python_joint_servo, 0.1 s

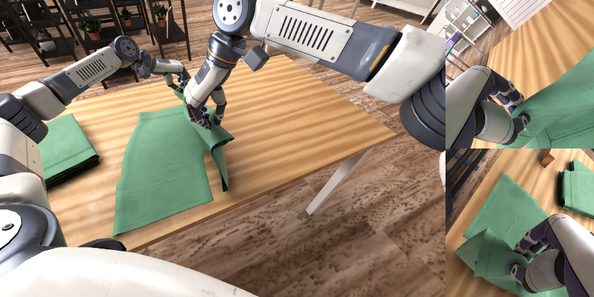R joints 102 -7 -87 71 119 -81 -53, 434 177 228, 16 -17 -97, -63 74 -23, 2, tips 15 41 123, 21 57 125, 4 58 124, -12 54 122, -28 55 109. L joints 67 64 -63 74 110 -50 -41, 653 402 127, 20 -15 -97, -77 59 -25, 1, tips 16 -42 122, 20 -57 125, 4 -57 124, -13 -54 122, -28 -56 109. Torso joints 635. Base. Head 22 50. Camera 122 29 543, 60 24 -77, 37 -93 0
right.servo_j([1.783, -0.121, -1.516, 1.231, 2.082, -1.411, -0.921])
right.gripper.move(0.002)
right.move_thumb(0.015, 0.041, 0.123)
right.move_index(0.021, 0.057, 0.125)
right.move_middle(0.004, 0.058, 0.124)
right.move_ring(-0.012, 0.054, 0.122)
right.move_little(-0.028, 0.055, 0.109)
left.servo_j([1.166, 1.124, -1.103, 1.292, 1.917, -0.870, -0.719])
left.gripper.move(0.001)
left.move_thumb(0.016, -0.042, 0.122)
left.move_index(0.020, -0.057, 0.125)
left.move_middle(0.004, -0.057, 0.124)
left.move_ring(-0.013, -0.054, 0.122)
left.move_little(-0.028, -0.056, 0.109)
torso.move(0.635)
base.move(0.000, 0.000, 0.000)
head.move(0.383, 0.872)

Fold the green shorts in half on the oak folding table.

right.gripper.move(0.000)
right.move_thumb(0.016, 0.048, 0.120)
right.move_index(0.020, 0.051, 0.123)
right.move_middle(0.004, 0.055, 0.124)
left.gripper.move(0.000)
left.move_thumb(0.016, -0.048, 0.120)
left.move_index(0.021, -0.053, 0.123)
left.move_middle(0.004, -0.056, 0.124)
left.move_little(-0.028, -0.057, 0.109)
